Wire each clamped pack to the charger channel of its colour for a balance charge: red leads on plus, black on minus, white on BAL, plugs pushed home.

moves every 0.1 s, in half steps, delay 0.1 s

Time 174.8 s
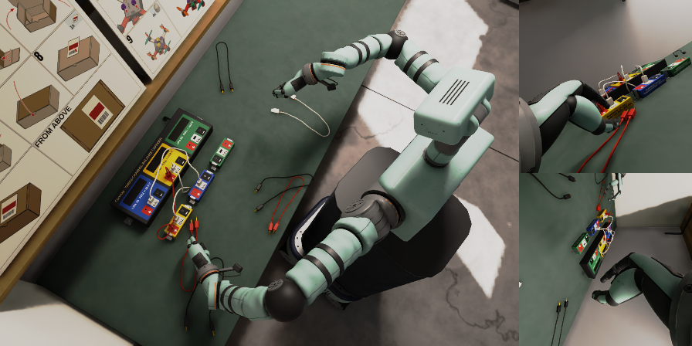C568 R539782438453577544431500427010t512523605i513556606m506536562e633765475 L478820323489577562571550451014t512479604i513443605m505463562e535737272

L500500502512474480500
L500500502514474480500
L498502502515474478500
L498502502513476478500
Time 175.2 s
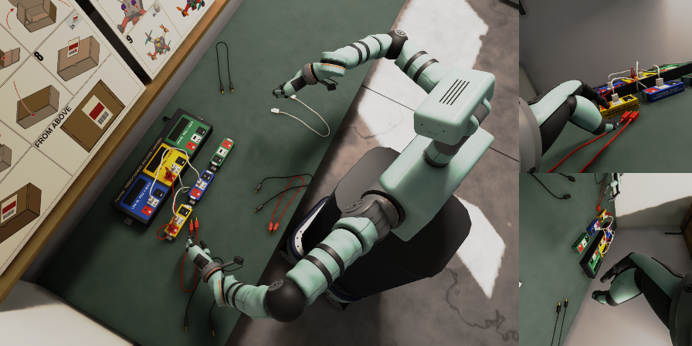C568 R539782438453577544431500427010t512523605i513556606m506536562e633765475 L477821323488572568587541472014t512479604i513443605m505463562e535737272

L500502502513476478500
L500500502513476478500
L498502504513476478500
L498502504513476476500
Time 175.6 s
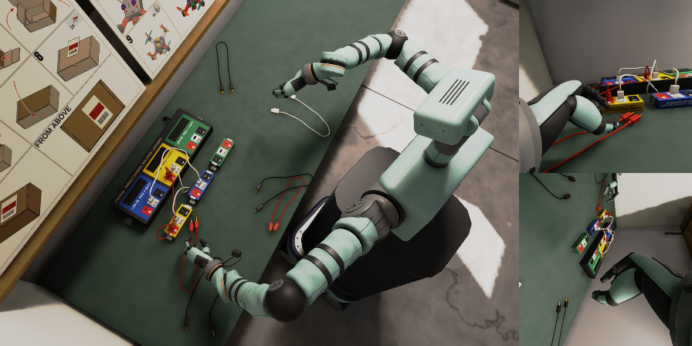C568 R539782438453577544431500427010t512523605i513556606m506536562e633765475 L477822324487567573596526493014t512479604i513443605m505463562e535737272

L500502502515478476500
L500502502515478476500
L498502502511480478500
L500502502508484482500
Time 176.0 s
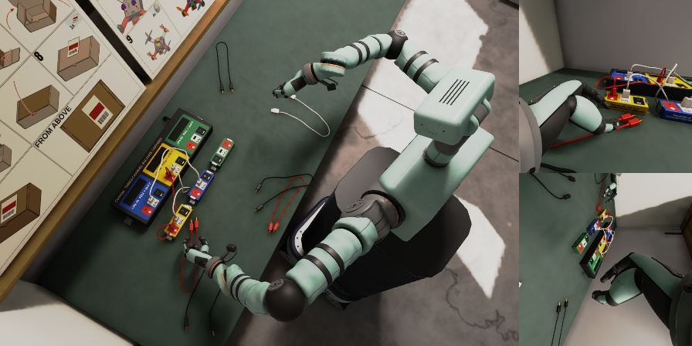C568 R539782438453577544431500427010t512523605i513556606m506536562e633765475 L476823325486562577599510509014t512479604i513443605m505463562e535737272

L500504504506488488500
L498504504504492492500
hold
hold
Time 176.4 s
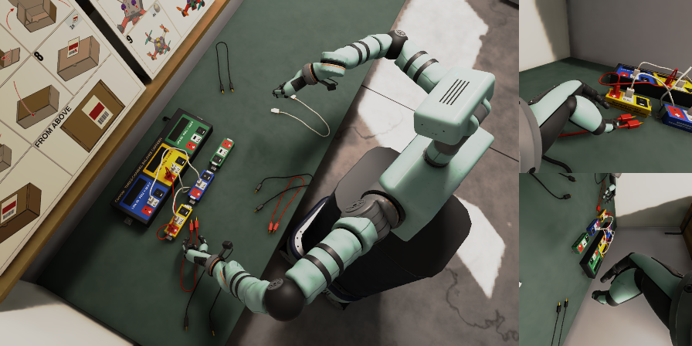C568 R538782438453577544431500427010t512523605i513556606m506536562e633765475 L475825325486560579598500518014t512479604i513443605m505463562e535737273

L502496502500500500500
hold
L502498502
L496502512502504500500
L485508522504508502500
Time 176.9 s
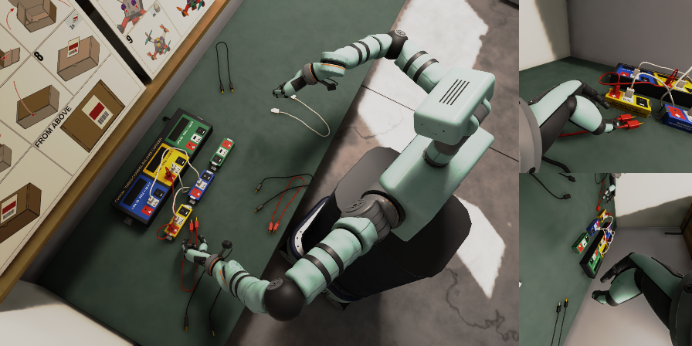C568 R539782438453577544431500427010t512523605i513556606m506536562e633765475 L475825326486560579598500517014t512479604i513443605m505463562e534739273

L483510524506510502500e482526516
L485512524506510500500
L489510522504506500500
L494510514502504500500
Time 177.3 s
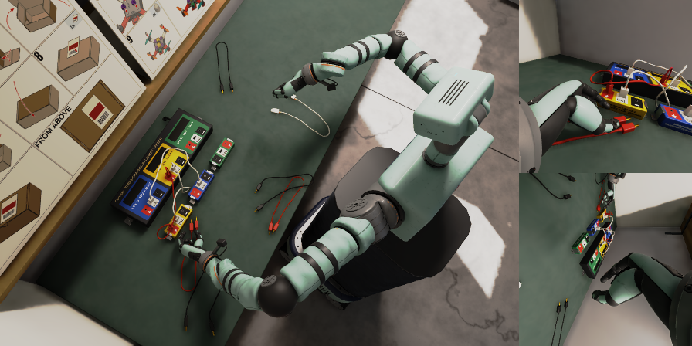C568 R538782438454577544431500427010t512523605i513556606m506536562e633766475 L471828331492557582599500510014t512479604i513443605m505463562e531744276

L498510510
L500508504
L504506502
L506506502i500499501
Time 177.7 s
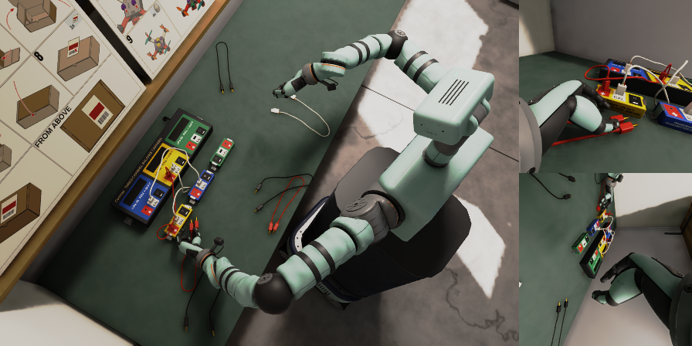C568 R539782438453577544431500427010t512523605i513556606m506536562e633765475 L470831333493556583600500509013t513479604i513443605m505463562e529747277

L510504502
L514502502
L510502506t499500501
L506502508
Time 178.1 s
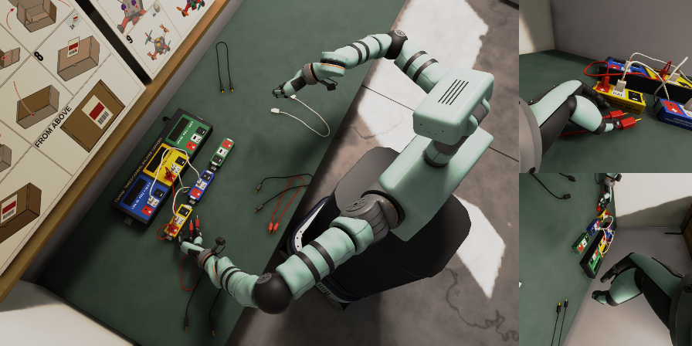C568 R538782438454577544431500427010t512523605i513556606m506536562e633766475 L471832333493556583600500509013t514478604i513442606m505463562e529747277

L504500510
L502498510
Lt498502500i500500499
hold
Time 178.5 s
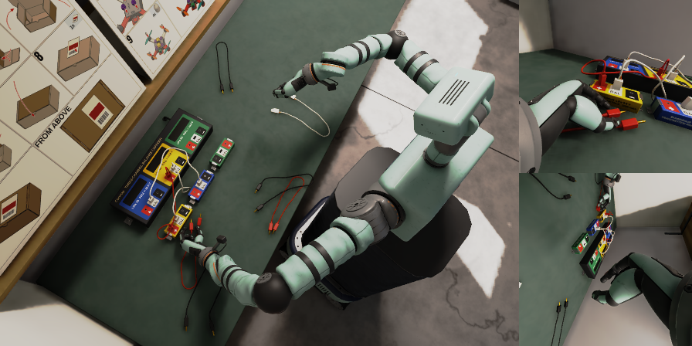C568 R539782438453577544431500427010t512523605i513556606m506536562e633766475 L472832335493556583600500509013t514478605i513442606m505463562e529748277

Lt497502500
hold
hold
Lt498497500i500501501
Lt499494500i500503501
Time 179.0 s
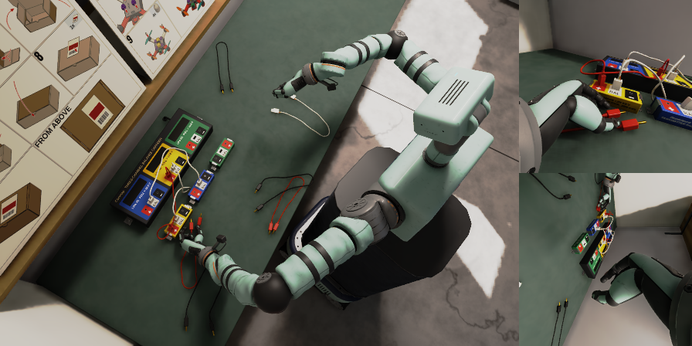C568 R539782438453577544431500427010t512523605i513556606m506536562e633766475 L472832335493556583600499509013t514478605i513442605m505463562e529748277

Li500504500
Lt498494500i500507500
Lt498494500i500506500
Lt498494500i500506500
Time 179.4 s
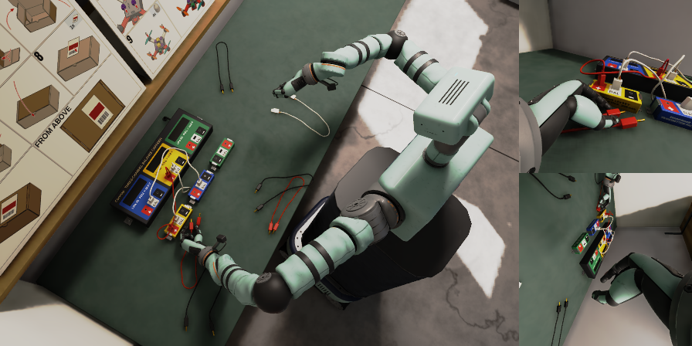C568 R539782438453577544431500427010t512523605i513556606m506536562e633766475 L472832335493556583600500509004t514472605i513448606m505463562e529748277

Lt499493499i501507499
hold
Lt500489496i502512496m500500498
Lt501482493i503517493m500500497
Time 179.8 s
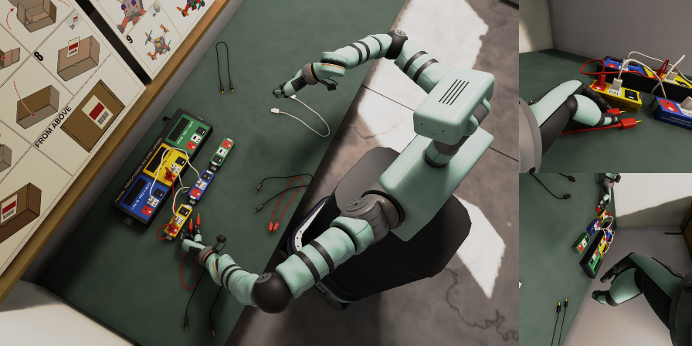C568 R539782438453577544431500427010t512523605i513556606m506536562e633766475 L472832335493556583600500509001t514470605i514450606m505463562e529748277

Lt501481492i503519492
Lt500484493i502516493m500500497
Lt500490496i500510496
Lt500491497i500508497m500500497
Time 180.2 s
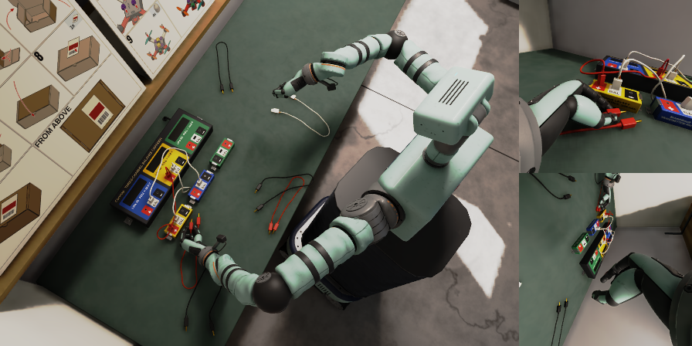C568 R539782438453577544431500427010t512523605i513556606m506536562e633766475 L472832335493556583600500509000t514470605i514451606m505463558e529748277

hold
L502494500i501509497m500500497
L504476500
L504456502500500502500
L506442502498504510500m500499498
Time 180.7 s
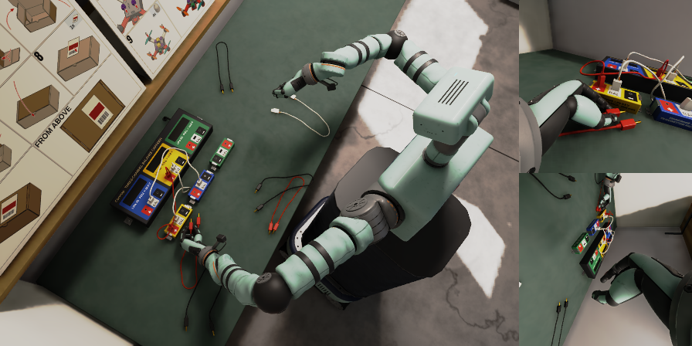C568 R538782438454577544431500427010t512523605i513556606m506536562e633765475 L472829335493556582600500509001t514470605i514450606m505463555e530745276

L508436502494508520500
L510442504491512526500i501510497
L512452506489514530500
L510462508487516532500i501509497
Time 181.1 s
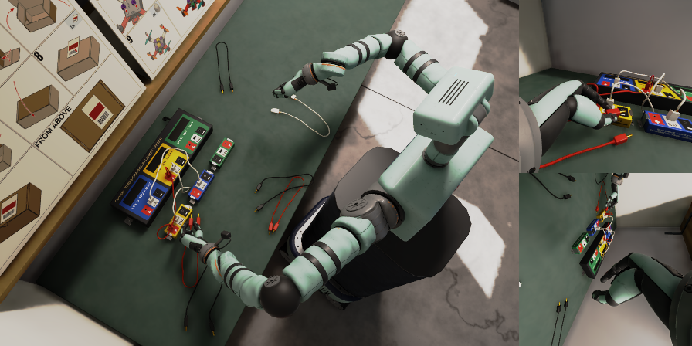C568 R539782438453577544431500427010t512523605i513556606m506536562e633766475 L473817336489559580599516502001t514470605i513450606m505462553e534737274

L510470510487516532500
L510474510487516530500
L510478510487516530500
L510480512485516530500
